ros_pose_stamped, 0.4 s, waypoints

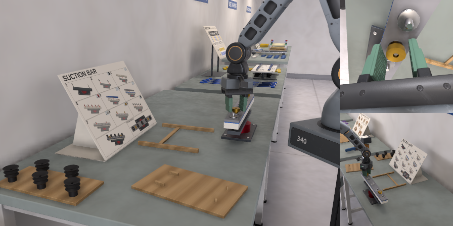R 258 -277 135, 0 0 -100, 97 -26 0, 38. Base. Camera 927 611 416, -41 -87 -27, -91 42 0
pose: {position: {x: 0.2577, y: -0.2774, z: 0.1354}, orientation: {x: -0.793, y: -0.610, z: -0.001, w: 0.000}}
gripper: {position: 0.0382}
base: {forward: 0.0000, left: 0.0000, turn_left: 0.000}

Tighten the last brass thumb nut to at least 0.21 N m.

pose: {position: {x: 0.2577, y: -0.2775, z: 0.1354}, orientation: {x: -0.582, y: -0.813, z: -0.001, w: 0.001}}
gripper: {position: 0.0217}
